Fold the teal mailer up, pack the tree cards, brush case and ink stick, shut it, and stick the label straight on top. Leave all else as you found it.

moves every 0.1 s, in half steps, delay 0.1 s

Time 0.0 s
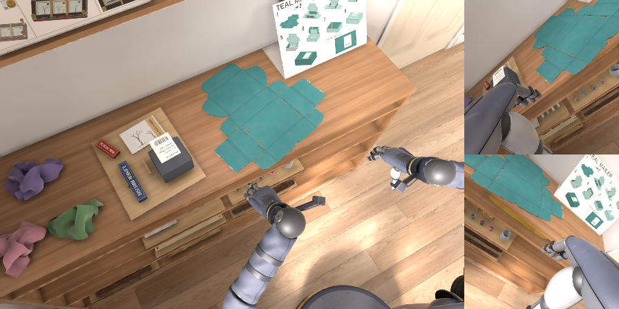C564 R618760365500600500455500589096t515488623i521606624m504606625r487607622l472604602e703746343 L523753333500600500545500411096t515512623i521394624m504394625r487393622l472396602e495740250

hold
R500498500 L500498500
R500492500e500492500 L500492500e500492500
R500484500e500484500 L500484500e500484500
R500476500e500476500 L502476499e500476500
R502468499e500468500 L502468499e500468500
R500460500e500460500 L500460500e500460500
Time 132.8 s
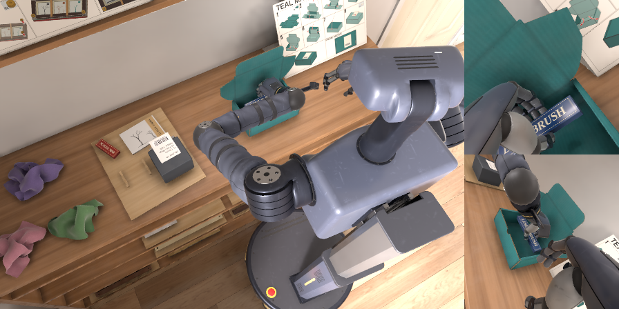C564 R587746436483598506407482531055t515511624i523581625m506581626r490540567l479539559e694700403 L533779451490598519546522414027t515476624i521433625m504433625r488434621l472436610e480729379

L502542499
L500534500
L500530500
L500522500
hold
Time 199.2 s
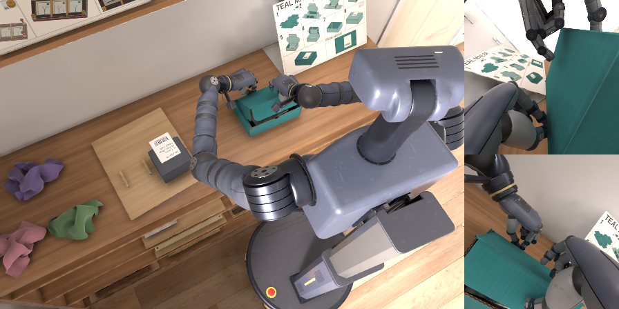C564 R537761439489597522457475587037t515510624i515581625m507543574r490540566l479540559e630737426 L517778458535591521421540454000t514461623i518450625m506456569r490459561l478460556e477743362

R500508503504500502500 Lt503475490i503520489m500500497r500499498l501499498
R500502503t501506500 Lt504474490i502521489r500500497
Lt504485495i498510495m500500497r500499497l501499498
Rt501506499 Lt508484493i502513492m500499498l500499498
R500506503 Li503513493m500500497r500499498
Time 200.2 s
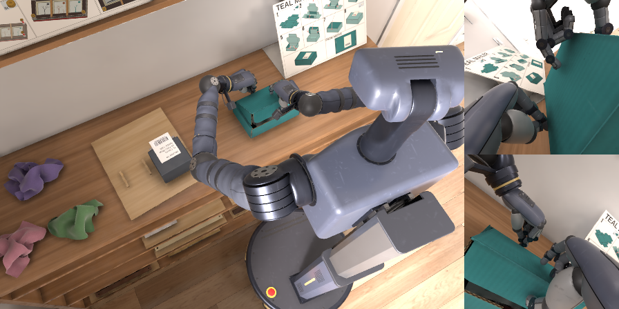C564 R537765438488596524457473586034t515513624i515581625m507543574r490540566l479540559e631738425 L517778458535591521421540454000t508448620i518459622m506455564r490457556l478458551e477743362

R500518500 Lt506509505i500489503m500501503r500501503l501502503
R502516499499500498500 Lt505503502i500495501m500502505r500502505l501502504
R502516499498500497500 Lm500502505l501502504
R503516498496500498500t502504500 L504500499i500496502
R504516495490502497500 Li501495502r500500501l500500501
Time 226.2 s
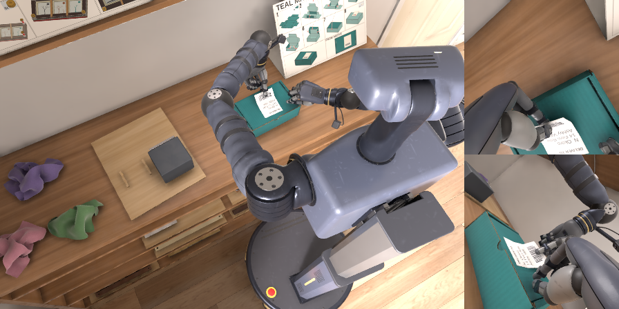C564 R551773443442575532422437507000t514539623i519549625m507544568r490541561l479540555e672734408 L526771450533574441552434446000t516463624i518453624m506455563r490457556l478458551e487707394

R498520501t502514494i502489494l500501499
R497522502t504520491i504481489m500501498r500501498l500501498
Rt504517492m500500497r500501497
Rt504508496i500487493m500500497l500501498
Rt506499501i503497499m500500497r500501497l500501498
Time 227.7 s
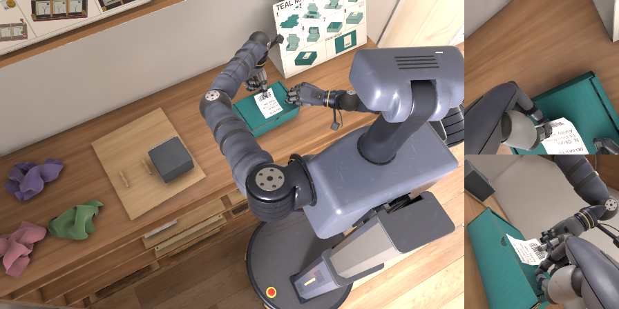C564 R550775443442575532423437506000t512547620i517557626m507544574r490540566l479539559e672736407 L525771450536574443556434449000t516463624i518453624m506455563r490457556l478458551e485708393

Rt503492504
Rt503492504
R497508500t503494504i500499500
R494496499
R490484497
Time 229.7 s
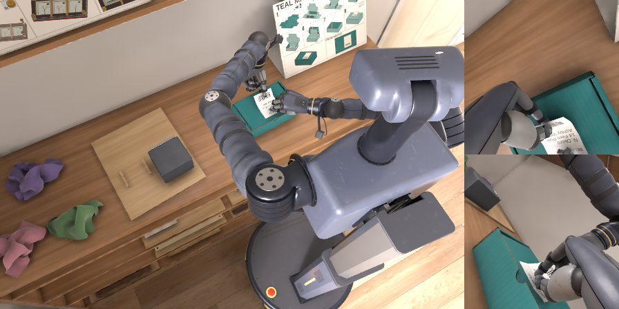C564 R536775434441575532423437506000t513547621i520554626m507544568r490541561l479540555e661742410 L525771450536574443556434449000t516462624i518452625m506455563r490457556l478458551e485708393

Rt503510495i501482491
R501508504t506513493i504479489m500500497r500501497l500501498
Ri505478490m500501497l500501498
Rt507514494i505478490
R502510503t506510497i504482492
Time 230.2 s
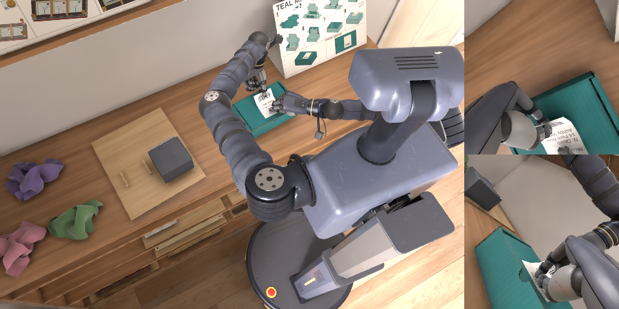C564 R535775434441575531423437506000t510549619i516553625m507545563r490543556l478542551e661742410 L525771450536574443556434449000t516462624i518452625m506455563r490457556l478458551e485708393

R502514503t504491505i500502501m499499511r500497510l501497508
R501514504t505493505
Rt505494503i501494498
Rt505498501i502486496m500500501r500501500l500500501
Rt505500500i502485495m500500497r500500498l500501498
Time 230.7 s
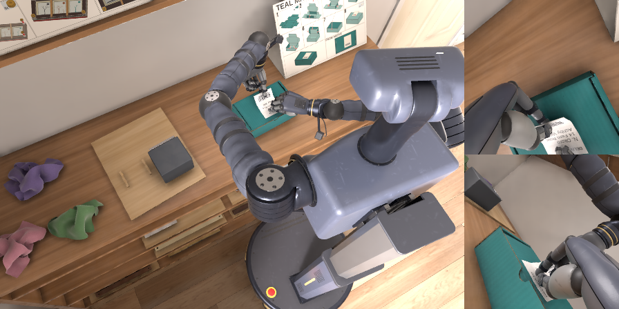C564 R535775434441574532423436505000t510550621i516557626m506544573r490540566l479539559e661742409 L525771450536574443556434449000t516462624i518452625m506455563r490457556l478458551e485708393

Ri502485495r500500497
Rt506502500i503484494m500500497r500500497l501500497
R498502501500500500500t506503500i503484494m501500497l500500498
Rr500501498l500501498
Rt505502500i501487495
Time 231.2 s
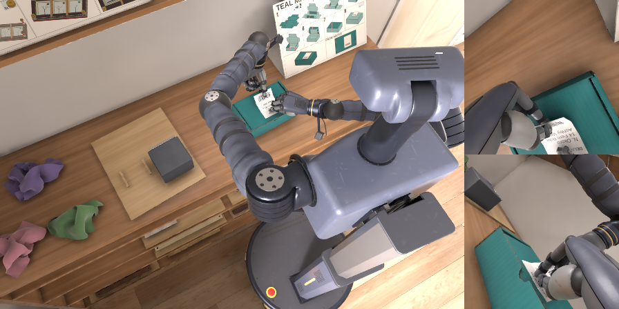C564 R535775434441574532423436505000t510549621i517553626m506544569r491540562l479540555e661743409 L525771450536574443556434449000t516462624i518452625m506455563r490457556l478458551e485708393

R501504502t506503499i501487495m500500499r499501499
Rt506504499i502486495r499501499l500500499
Rt507506498i503485494
R500512503t506501500i502489496m500500497r500501497l500501498 L498500501
R498522504498500497500t505497502i499495498 L498500501497500500500
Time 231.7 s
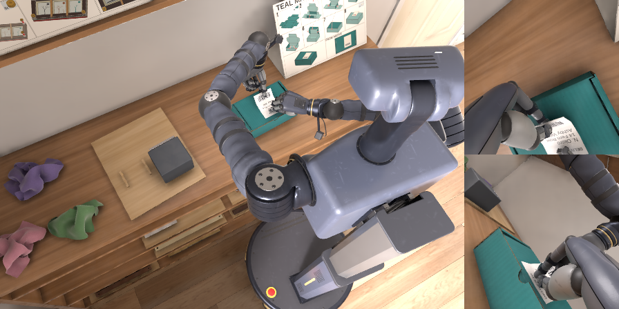C564 R535775434440574531423436505000t510548621i518552626m507544567r490542560l478540554e661743409 L525771450536574443556434450000t516462624i518452625m506455563r490457556l478458551e485708393

R500524503t505498501i499493497m500500499r500500499l501500500
R499522506499502496500m500500502r500499502l501499502 L497502502
Rm500500504r500499503
Rt506496503l500499502
Lt502488496
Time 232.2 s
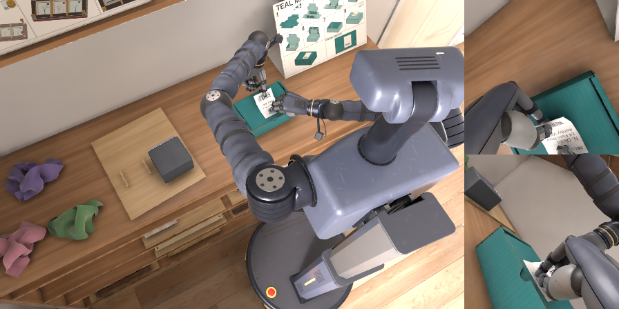C564 R535776434441574532423436505000t509551619i516555626m507544568r490541560l479540555e660743409 L525771450536573442555433450000t516462624i518452625m506455563r490457556l478458551e486708393

Rr500500501 L498500501t501495498i500502499
Rm500500501 L500498500t500501500i500499500
L502498499t500502500i500498501
L503498498t501502500i500496502
L503498500t501503500i499494502
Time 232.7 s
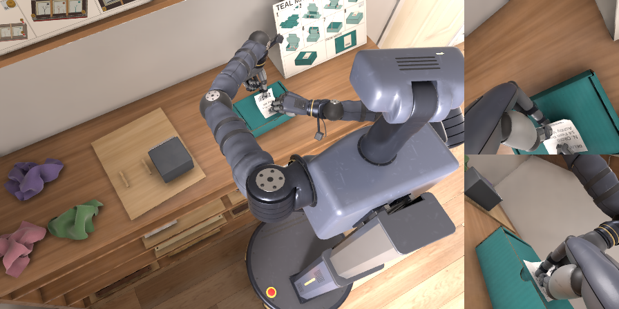C564 R535776434441574532423436505000t509551620i516556626m507544569r490541562l478540556e660743409 L526770449536573442556433450000t515465624i518452625m506455563r490457556l478458551e485707393

L500500503t500509500i497483502m500501504r500501502l500501501
Lt499507500i497482499m500500506r500502506l501502505
Lt499502500i497482498m500500506r500502504l500502504
Lt500498500i498484496m500500503r500503504l501502504
Li498489497m500500502r500502504l501501504
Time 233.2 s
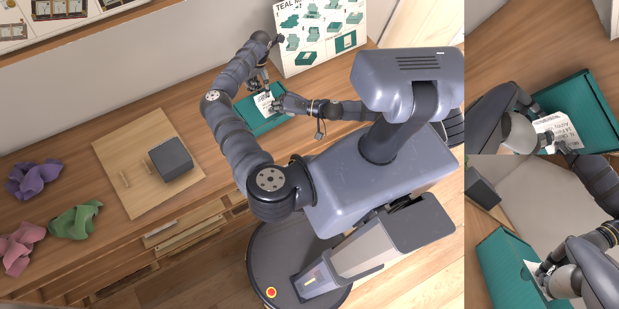C564 R535776434441574532423436505000t509552619i516556626m507544569r490541562l478540556e660743409 L527770449536573442555433450013t515472624i515433625m506455569r490459560l478460555e486708393

Li498495499m500500502
R503516500498500497500 Li499499500m500500502l500499503
Li499502501m500500502r500500502l500500502
Li499504501m500500502
Li500505501m500500502r500499501
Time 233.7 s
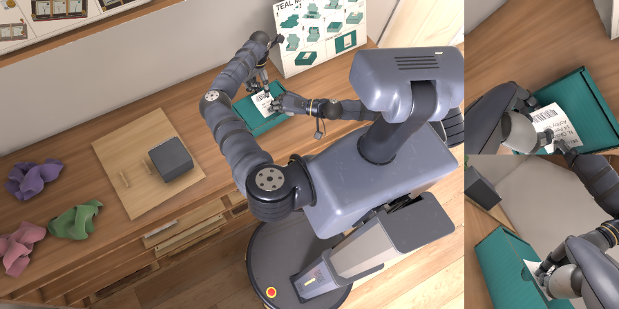C564 R535776435441574531423437505000t509552620i516556626m507544569r490541562l478540556e660743410 L526770449537573442555433450013t515470624i514428624m506456572r490461565l478461559e485707393

Li500505501r500499501
L496500505i500506501m500500502
L493500510i500505501
L492500516
L492500519i500502500
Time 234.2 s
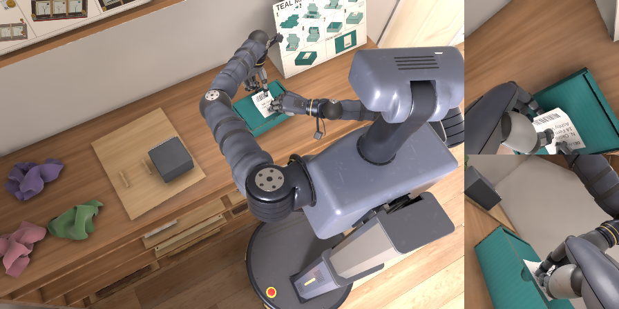C564 R535776435441574532423437505000t509552620i516556626m507544569r490541562l478540556e660743410 L525769450536573442555433450009t515470624i515435626m506456574r490460566l479461560e487707393

L492498519
L489498518
L484494519
L477488522
L462480513
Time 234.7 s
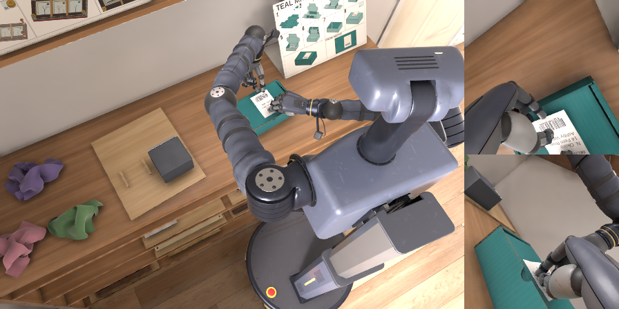C564 R535776435441574532423437505000t509552620i516556626m507544569r490541562l478540556e660743410 L522768455536573442555433450009t515470624i515436626m506456574r490460566l479461560e491705395

L445472496
L426464478
L412456463e416478461
L408454457e414472455
L408454457
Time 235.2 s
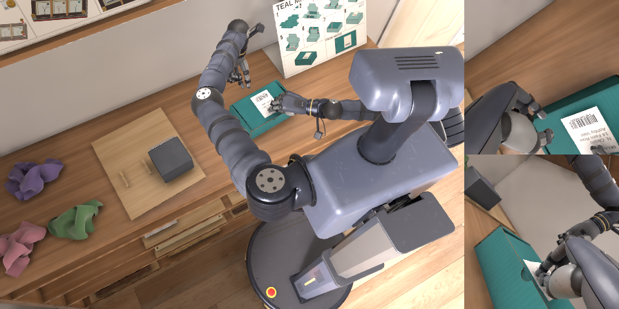C564 R535776435441574531423437505000t509552620i516556626m507544569r490541562l478540556e660743410 L503759451536574443556434450009t515470624i515436626m506456574r490460566l479461560e473700388

L434468469
L473486488
hold
hold
hold
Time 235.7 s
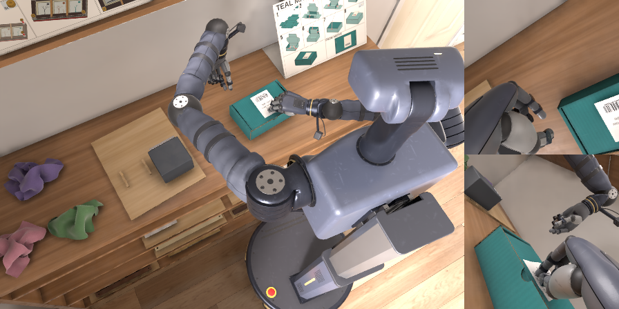C564 R535776435441574531423437505000t509552620i516556626m507544569r490541562l478540556e660743410 L493753445536573443555433450009t515470624i515436626m506456574r490460566l479461560e466698383

hold
L498502501
L498504504
hold
hold
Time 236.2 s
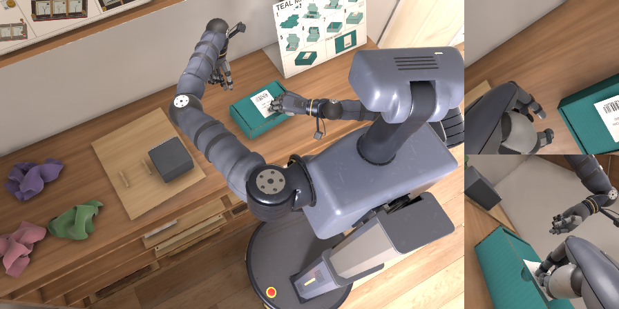C564 R535776435441574532423437505000t509552620i516556626m507544569r490541562l478540556e660743410 L492753445536573442555433450009t515470624i515436626m506456574r490460566l479461560e467698383

hold
R498506507498498497500
R491494512498496497500
R485486516499494498500
R483482518499494498500t506500501i502490497
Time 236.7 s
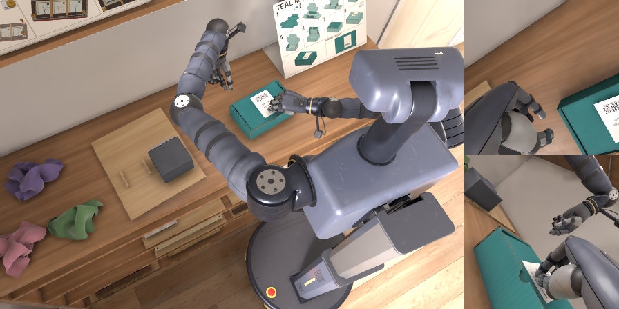C564 R534775436441575530422437504000t510548621i516554626m507544569r490541562l478540556e659740414 L493753445536573442555433450009t515470624i515436626m506456574r490460566l479461560e467698383

R488490511t506503500i502490497
R496506508t506504499i502489496m500500499r500500499
R496514505t506506498i501488495l501500499
R495514506t506507498i501486495m500500498
R494516509t506508497i502486494r500501499l500501499
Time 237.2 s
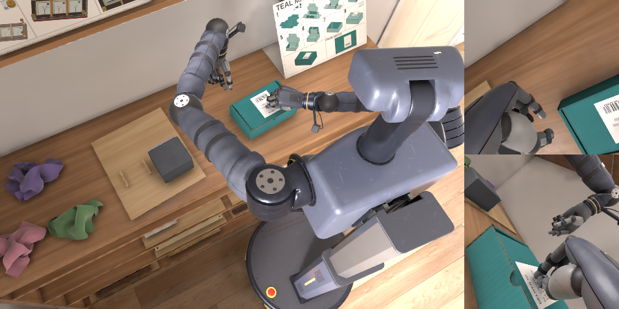C564 R531775438441575528422438503000t509547622i517552625m507544569r490541561l479540555e656739417 L493753446536573442555433450009t515470624i515436626m506456574r490460566l479461560e467698383

R493518510t506499501i501493498m500500497r500501497l500501498
R492508513t507500501i501492497r500501498
R494498515m499500500r499500500l501500500
R490490517m500500502r500499502l500499502
R492486516t507503500i502491497
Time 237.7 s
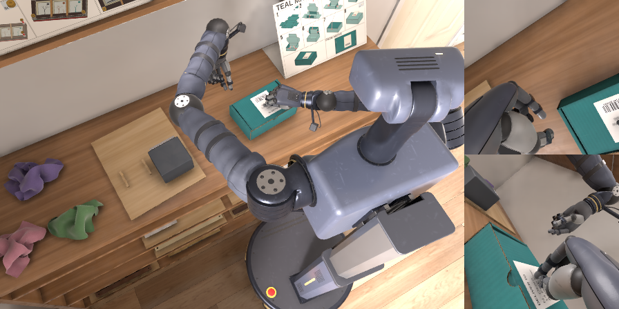C564 R529774441441575528422438503000t509547622i517552626m506544566r490542559l479541554e654738419 L492754446536573442555433450009t515470624i515436626m506456574r490460566l479461560e467698383

R493492510t507505499i502490496r500500501l500500501
R495504506t507506498i502489496
R495512506t507507497i502488495
R496514508t507508497i502488495m500500499r500500499l501500499
R495516506t507509497i501486494
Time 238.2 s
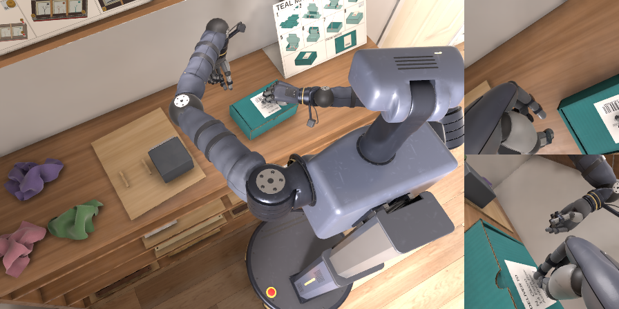C564 R528774444441575528422438503000t510548621i519550625m507544568r490541561l478540555e652738420 L492753446536573442555433450009t515470624i515436626m506456574r490460566l479461560e467698383

R494516509t506505499i499490496
R494508512t506500501i499495498
R493498518i501495498m500500501r500500501l500500501
R490490517m500499502
R491484514500500500500i501494498
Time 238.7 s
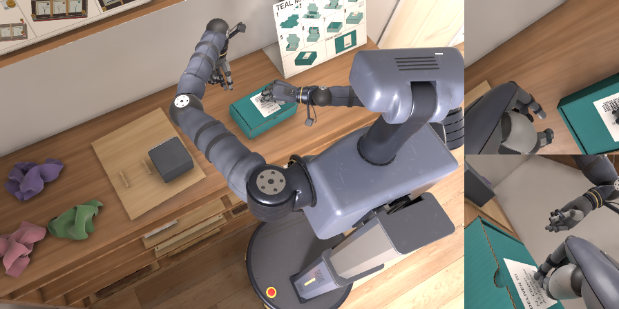C564 R526774446441575528422438503000t508547622i517550625m507544568r490541560l479540555e650736422 L492754446536573442555433450009t515470624i515436626m506456574r490460566l479461560e467698383

R493490510t508504500i501493498m500500501r500500501
R496504505t507505499i501492497
R496512505t508506498i502490496m500500499r500500499
R493514508t508508498i502489496m500500499r500500499
R494516509t508510497i502489495l500500499
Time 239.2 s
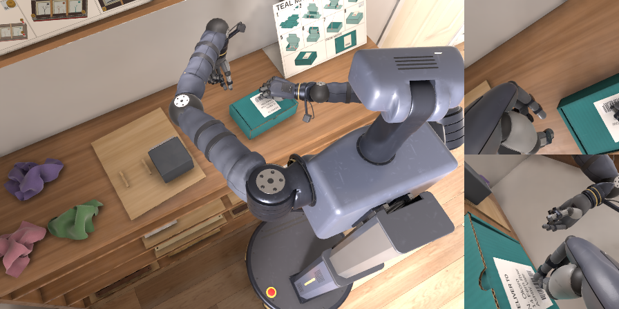C564 R524774449440575528422437502000t508547622i518548625m507544569r490541561l479540555e648737423 L492753446536573442555433450009t515470624i515436626m506456574r490460566l479461560e467698383

R496518508t507504499i500492497m500500499 L500500500
Rt507502500i499495498
Rm500500501r500500501l501500501
R498516507t507501501
hold
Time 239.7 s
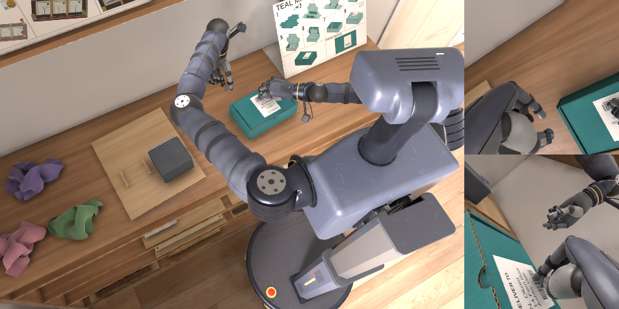C564 R524775449440575528423437502000t508549621i517548625m507544568r490541561l479540555e648737422 L493753445536573442556433450009t515470624i515436626m506456574r490460566l479461560e467698383

Rt508502501i501494498
Rt508502501m500500501
R502502506t507498502i500498499r500500501l500500501
R506482505498502497500t506485503i498511501m500499503r500500502l500500502
R523464500495502494500t505478502i498522501m500499504l500500503
R546452491493502490500t505475501i498521500m500500504r500500502l500500502
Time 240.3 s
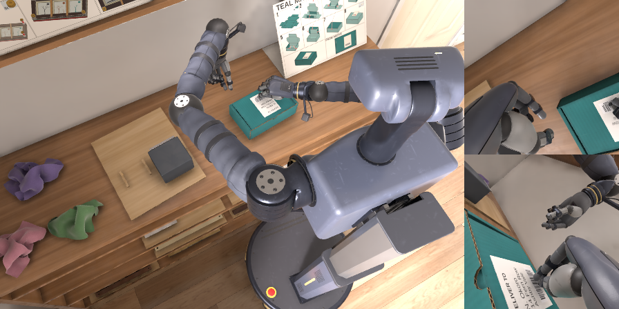C564 R524772450441576528422438503000t509543623i517551625m507543571r490541563l479540557e650732425 L492754446536573442555433450009t515470624i515436626m506456574r490460566l479461560e467698383

R572454483489506486500t504481500i499518500r500500502l500500502
R590458480488508481500
R599460478486508478500r500500502l500499501e571386512
R602462479483506478500r500499501
R602462479483506478500r500499501
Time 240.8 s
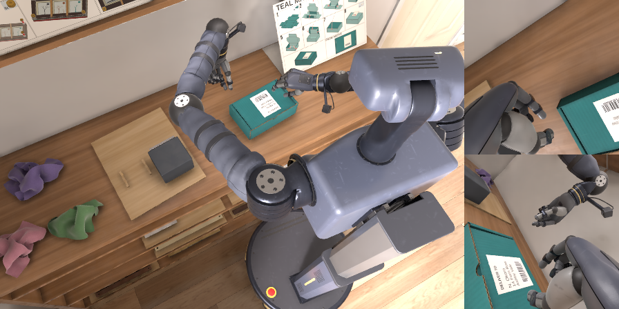C564 R547761445455587523414452514024t515519624i515574626m507544574r490541565l478539559e668706429 L493753446536573442555433450009t515470624i515436626m506456574r490460566l479461560e467698383

R602462479483508478500
R604462479483508478500
R604462479483508478500e566418445 Le500502500
R603462480483508478500e569446428 Le500502500
R600462480483508478500e566482415
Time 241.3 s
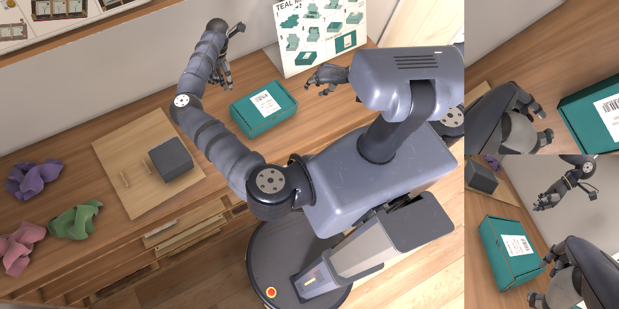C564 R575751439475596512408472527025t515519624i515574626m507544574r490540566l478539559e687684415 L492753446536573442555433450009t515470624i515436626m506456574r490460566l479461560e467698383

R570472483488504484500e549504436
R530488490494500492500
R504500499498498497500
hold
hold
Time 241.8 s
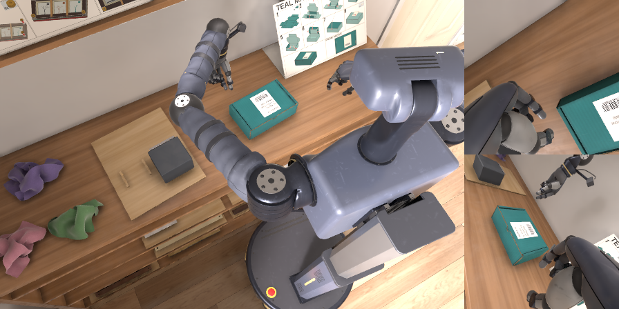C564 R588747436484599505406483531025t515519624i515574626m507544574r490540566l478539559e693684407 L493753446536573442555433450009t515470624i515436626m506456574r490460566l479461560e467698383

L502494473516518501500t500501500i500499500
R502498499 L506488445532536499500t500510500i500491500
L504486432539544498500t500518500i500482500
L502486433538546497500t500519500i500481500
L505488436536546498500
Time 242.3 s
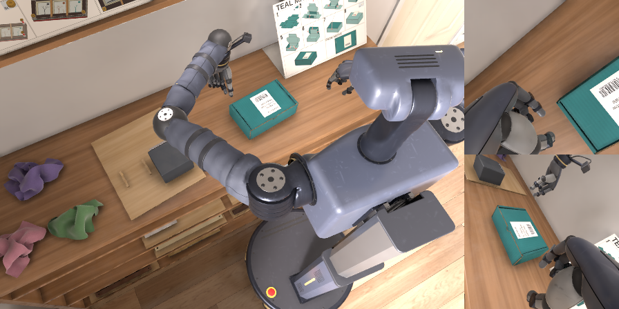C564 R587747436484599505406483531025t515519624i515574626m507544574r490540566l478539559e693684407 L493752435523585453539447424027t515482625i515424626m506456575r490460566l479461560e451699366

L508490437536544498500
L506490435536544498500
L505488434536546498500
L502488433536546498500e467488392
L502490433536544498500
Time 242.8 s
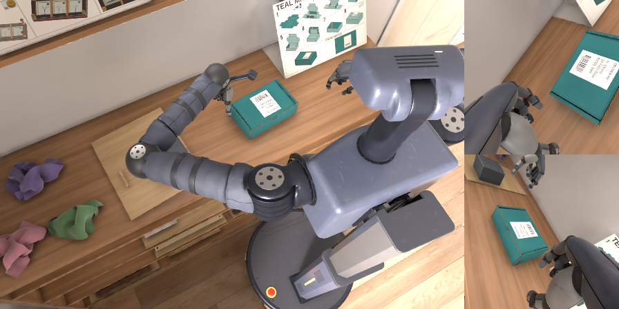C564 R588747436484599505406483531025t515519624i515574626m507544574r490540566l478539559e693684407 L494749419508597478501478402040t515491624i515416626m506456575r490460566l479461560e439699338

L501490434536544498500
L504492435536544498500
L501492434536544498500
L500492437533542498500
L500496463522526499500
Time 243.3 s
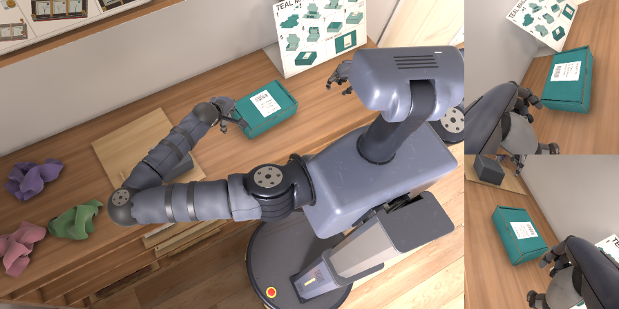C564 R587747436484599505406483531025t515519624i515574626m507544574r490540566l478539559e693685407 L494747402506599509460511409040t515491624i515416626m506456575r490460566l479461560e438693306

L499500488509510498500
hold
hold
hold
hold
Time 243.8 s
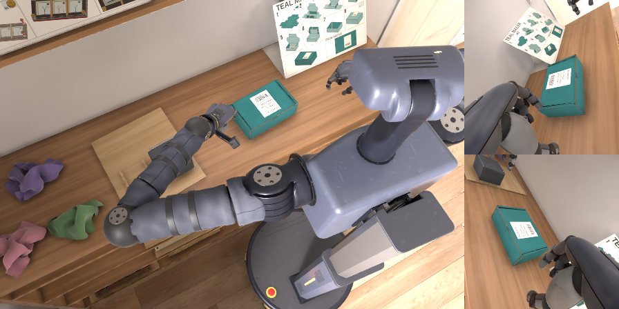C564 R588747436484599505406483531025t515519624i515574626m507544574r490540566l478539559e693685407 L494746400508598515453517413040t515491624i515416626m506456575r490460566l479461560e438692303

hold
hold
hold
hold
hold
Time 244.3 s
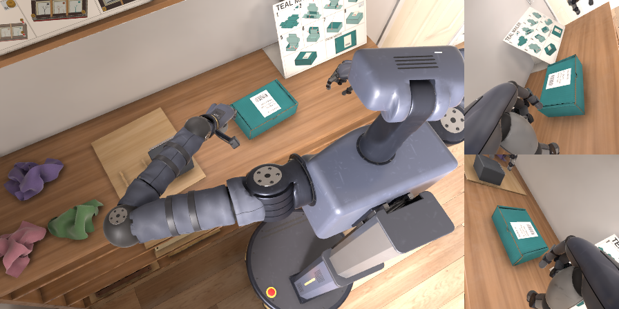C564 R588747436484599505406483531025t515519624i515574626m507544574r490540566l478539559e693685407 L494746400508598515453517413040t515491624i515416626m506456575r490460566l479461560e438692303

hold
hold
hold
hold
hold
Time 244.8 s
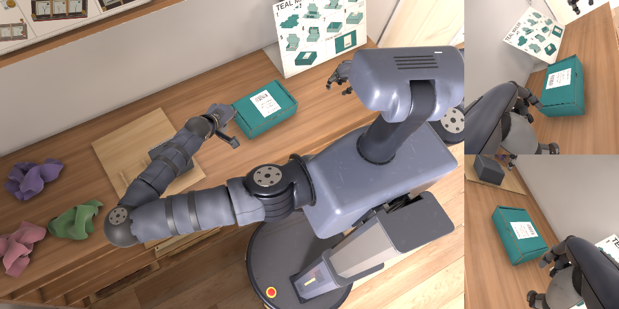C564 R587747436484599505406483531025t515519624i515574626m507544574r490540566l478539559e693685407 L494746400508598515453517413040t515491624i515416626m506456575r490460566l479461560e438692303

hold
